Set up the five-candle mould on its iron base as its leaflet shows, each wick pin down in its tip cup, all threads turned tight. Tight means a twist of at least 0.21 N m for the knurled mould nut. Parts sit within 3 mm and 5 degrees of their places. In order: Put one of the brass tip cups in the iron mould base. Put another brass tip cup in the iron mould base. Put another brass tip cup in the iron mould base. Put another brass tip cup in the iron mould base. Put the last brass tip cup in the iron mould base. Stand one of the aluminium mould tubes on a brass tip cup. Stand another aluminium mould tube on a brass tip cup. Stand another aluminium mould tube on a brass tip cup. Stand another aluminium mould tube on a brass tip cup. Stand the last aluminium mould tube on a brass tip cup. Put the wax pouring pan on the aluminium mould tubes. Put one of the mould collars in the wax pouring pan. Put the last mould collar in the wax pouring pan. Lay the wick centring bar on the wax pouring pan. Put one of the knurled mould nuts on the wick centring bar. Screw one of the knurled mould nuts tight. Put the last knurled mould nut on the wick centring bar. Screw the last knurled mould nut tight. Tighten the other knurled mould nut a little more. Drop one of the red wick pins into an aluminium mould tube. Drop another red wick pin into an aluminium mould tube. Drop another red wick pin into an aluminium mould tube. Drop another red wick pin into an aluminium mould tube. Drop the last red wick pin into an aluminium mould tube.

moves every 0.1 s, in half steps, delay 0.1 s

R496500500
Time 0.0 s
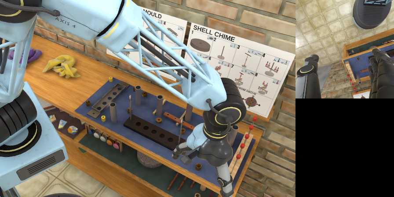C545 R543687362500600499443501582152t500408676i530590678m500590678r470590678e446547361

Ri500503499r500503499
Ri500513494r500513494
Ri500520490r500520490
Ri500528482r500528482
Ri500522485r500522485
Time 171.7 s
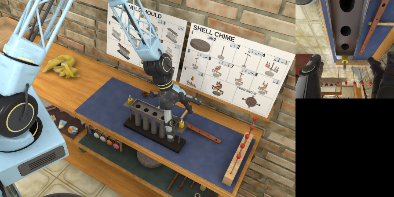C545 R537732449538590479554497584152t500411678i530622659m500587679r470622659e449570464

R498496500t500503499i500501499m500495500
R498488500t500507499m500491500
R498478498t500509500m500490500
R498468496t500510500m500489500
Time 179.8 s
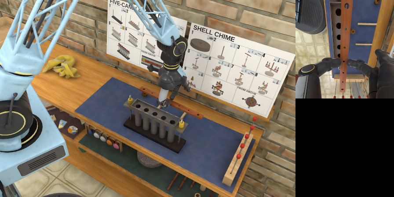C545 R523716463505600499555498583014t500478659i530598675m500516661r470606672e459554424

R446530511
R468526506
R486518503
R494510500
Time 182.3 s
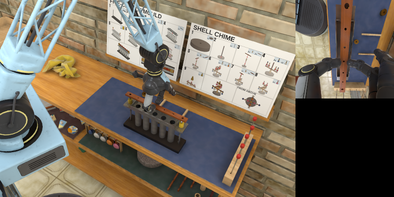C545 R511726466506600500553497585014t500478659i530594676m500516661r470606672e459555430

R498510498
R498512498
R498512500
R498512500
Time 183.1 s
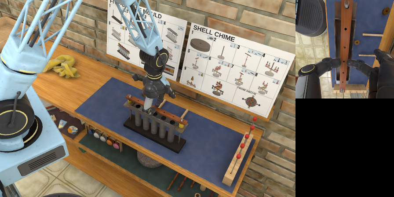C545 R512730466506600500553497585014t500478658i530594676m500516660r470606672e461558432

R498502500
hold
hold
hold
hold
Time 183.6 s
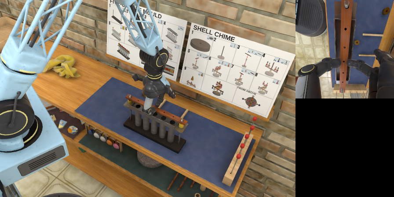C545 R512730466506600500553497585014t500478658i530594676m500516660r470606672e461558432

hold
hold
R496502498
hold
hold
R496500498
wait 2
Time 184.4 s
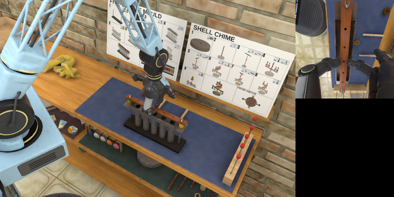C545 R511730466506600500553497585014t500478658i530594676m500515660r470606672e461558432

R498502498
R498504498
R498504498
R498504500
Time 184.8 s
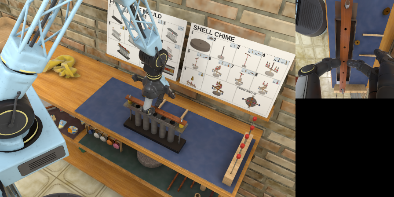C545 R511731465506600500553497585014t500478658i530594676m500515660r470606672e461558432

R498506500
hold
R498504498
hold
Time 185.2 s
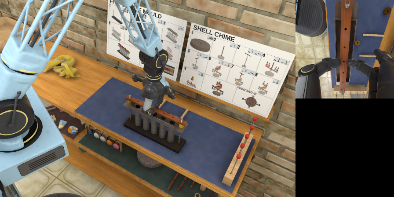C545 R511731465506600500553497585014t500478658i530594676m500516660r470606672e462558432

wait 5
Rt500506497m500491495r500501499
R498506500t500502499m500497499
Rt500499500m500501500r500501500
R498502498
R498496498t500498500m500501500
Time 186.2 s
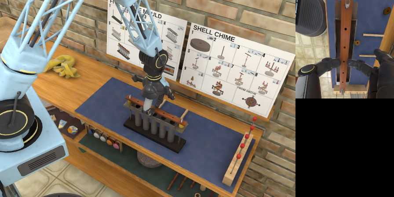C545 R511731465506600500553497585014t500478658i530594676m500516660r470603673e462558432

R498488498m500502500
R498480500t500496500i500507497m500505500r500505497
R498474500t500494500i500516491m500508500r500512492
R498478500i500517491m500508500r500512491
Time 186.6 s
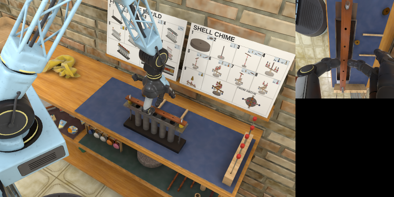C545 R511729465506600500553497585018t500476658i530595676m500518660r470607671e460557431

R498484498t500497500i500516490m500506500r500511491
R498492498i500514490r500509492
Ri500512490r500509492
Ri500509493r500509492
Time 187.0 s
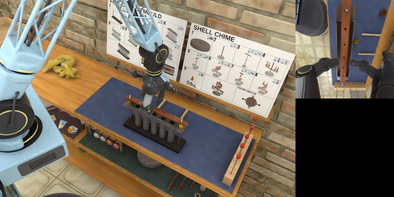C545 R511725465506600500553497585031t500471658i530615665m500526660r470616664e458555429

R498502500r500509492
Ri500503498r500505496
Rr500505496
Rt500498503m500503503
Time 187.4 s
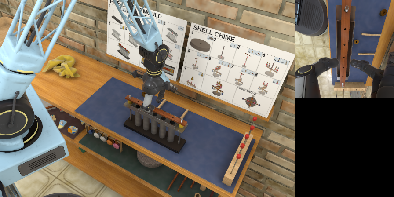C545 R511725465506600500553497585032t500471658i530625657m500526660r470623659e458555429

Rt500486512m500516512
Rt500463520m500539519r500501499
Rt500448517m500550516
Rt500449507m500544507
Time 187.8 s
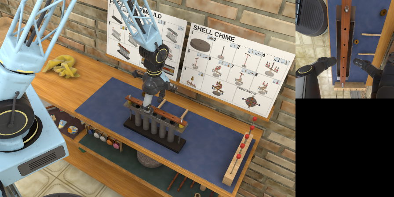C545 R511725465506600500553497585059t500459669i530625657m500542672r470624658e458555429

Rm500526500
Rt500483496m500515497r500502498
Rm500507498
Rt500498499
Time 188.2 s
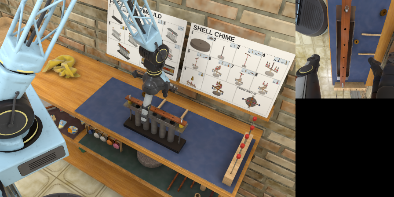C545 R511725465506600500553497585152t500409677i530625657m500586679r470623658e458555429

Rt500502500m500497500r500502498
Rt500506500m500493500
Rt500509500m500490500r500502498
Rt500511500m500489500
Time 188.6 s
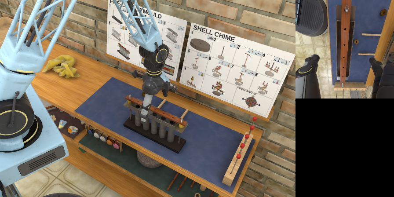C545 R511725465506600500553497585152t500411676i530625657m500586679r470623659e458555429

Rt500510499m500489499
Rt500508500m500489500
Rt500507500m500489500
Rt500506500m500489500
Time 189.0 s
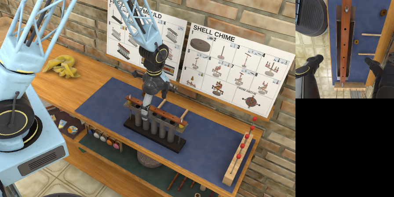C545 R511725465506600500553497585126t500423676i530625657m500572678r470622659e458555429

Rt500507500m500489500
Rt500507499m500489500
Rt500508499m500489500
Rt500508499m500488500
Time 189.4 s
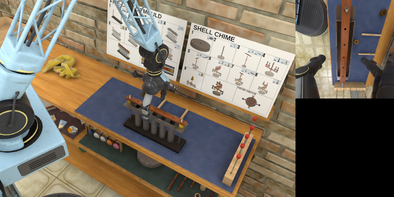C545 R511725465506600500553497585106t500430676i530625657m500559678r470622659e458555429

Rt500509500m500488500
Rt500509500m500488500
Rt500510500m500488500
Rt500510500m500488500
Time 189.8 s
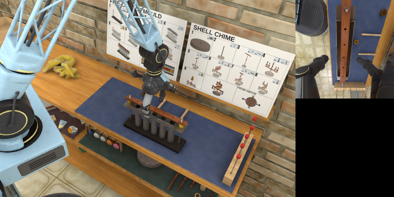C545 R511725465506600500553497585086t500438676i530625657m500547678r470622659e458555429

Rt500510500m500489500
Rt500510500m500495500
Rt500510500m500496500
Rt500511500
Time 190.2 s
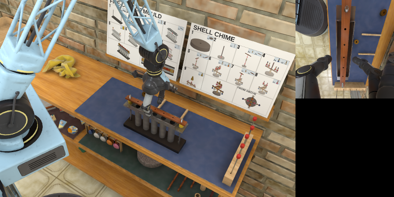C545 R511725465506600500553497585062t500448676i530625657m500534678r470622659e458555429

Rt500512500
Rt500512500
Rt500502500i500499501m500495499r500502498
Rt500501500i500499500m500499500r500503497
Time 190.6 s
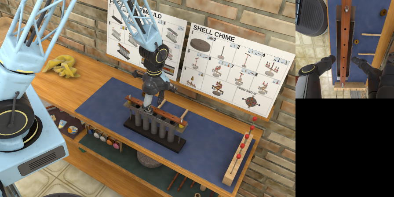C545 R511725465506600500553497585046t500462676i530625657m500531678r470622659e458555429

Rt500502500
Rt500504499m500498499r500503497
R496498500500498500500t500508498i500499500m500491497r500499500
R494494504498494498500t500503500i500505496m500502500r500505496
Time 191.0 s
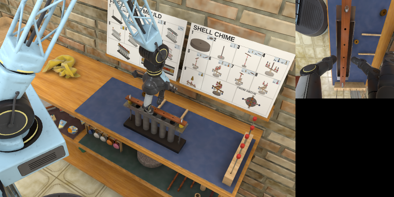C545 R511725465506600500553497585042t500464676i530620661m500529678r470621660e458555429

R489486511498486496500i500508493m500504501r500503497
R481478519496478496500t500499501r500503497
R479474527496470494500i500504496r500505496
R480476537496466492500r500505496
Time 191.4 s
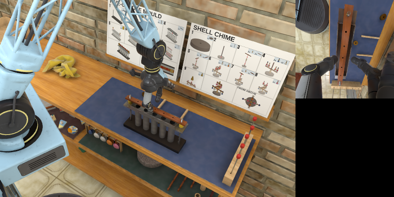C545 R509723468507600499545498589039t500467676i530624657m500530678r470620661e455553430

R480484543496464492500r500508493
R482494549496464492500r500504496
R485502551497464490500
R485512553497464490500
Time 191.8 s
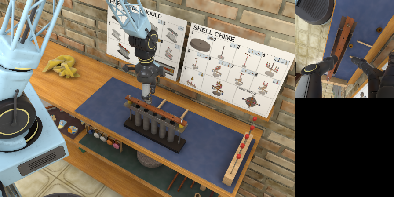C545 R506719476513599498521499598040t500467676i530625657m500531678r470625657e449551433

R485520551499464490500
R484528549499464490500
R482534545499464490500
R480540543501464490500
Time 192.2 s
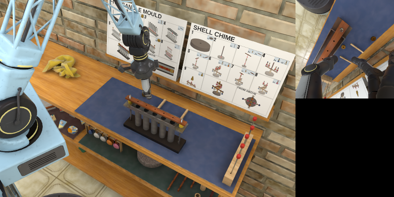C545 R503722487520598502495499600040t500467676i530625657m500531678r470625657e447554441

R478546541501464490500
R478550539503464490500
R476554539503464490500
R478556541503464490500
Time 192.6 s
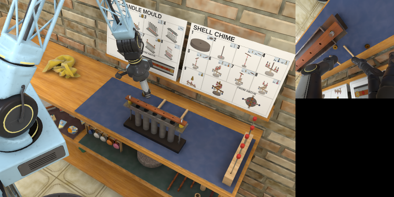C545 R500731496524597508469500595040t500467676i530625657m500531678r470625656e444559454

R480558545503464490500
R482560547506464492500
R485560551506464492500
R491560555505464490500
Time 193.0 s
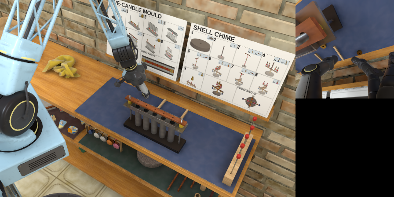C545 R496743506526595517446500584040t500467676i530625657m500531678r470625656e437569471

R497556562507464490500
R503554568508464492500
R513546565508468494500
R517540561508472496500
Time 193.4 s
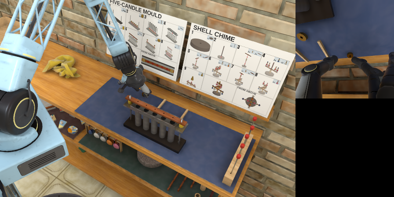C545 R495754519526592528426501567040t500467676i530625657m500531678r470625656e432583486

R514530547506480498500
R509522528504488498500
R505510512
hold
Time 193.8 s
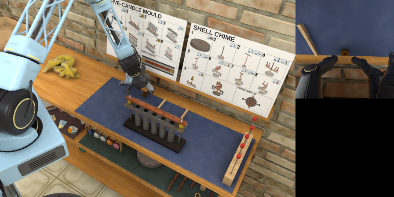C545 R498761529523591535416500555040t500467676i530625657m500531678r470625656e436591491

R498502500502500500500
hold
hold
hold
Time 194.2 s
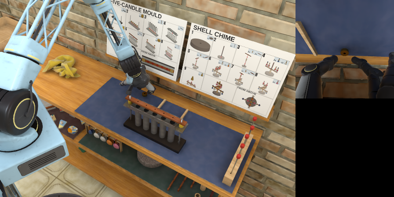C545 R498761530523591536416500554040t500467676i530625657m500531678r470625656e436592491

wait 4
R496502498
hold
hold
hold
R498508496
R498514496
R496524496
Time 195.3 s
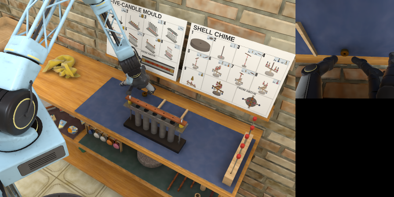C545 R498762530523591536416500554040t500467676i530625657m500531678r470625656e436592491

R496530498
R496528498
R498520498
hold
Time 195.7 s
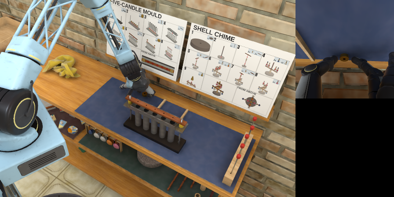C545 R498767530523591536416500554040t500467676i530625657m500531678r470625656e435597494

R498504496
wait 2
Rt500503500m500497500
Rt500507500m500493500
Rt500510500m500490500
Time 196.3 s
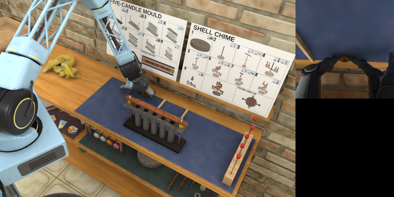C545 R498767530523591536416500554038t500468676i530625657m500530678r470625656e435598495

Rt500512500m500489500
Rt500503499i500499501m500496499r500499501
Rt500505498i500495505m500492497r500495505
Rt500508496i500493506m500486494r500493506
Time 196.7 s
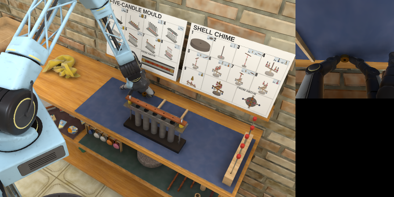C545 R498767530523591536416500554025t500475676i530624657m500523678r470625657e435598495

Rt500506498i500493506m500491497r500493506
R496496498t500503499i500492506m500495499r500492506
R496490498i500492506r500492506
R492472494i500492506r500492506
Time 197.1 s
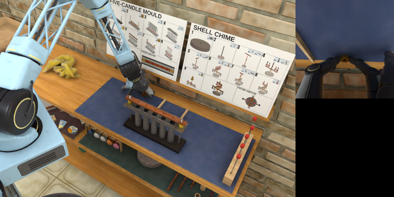C545 R498767530523591536416500554023t500475675i530617663m500522678r470617663e435598495

R485452487i500492505r500492505
R477430477498500498500
R468418464
R464412456t500504499i500495503m500493498r500495503
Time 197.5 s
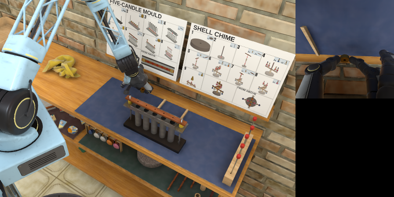C545 R495756526524591535416501554024t500475675i530607670m500523678r470607670e433589490

R465410446498498500500i500493504m500491497r500493504
R469412438498496500500t500506498i500493504m500490496r500492504
R473414433500494500500t500507498i500494503m500489496r500494503
R476420427500492500500t500508498i500496502m500488496r500495502
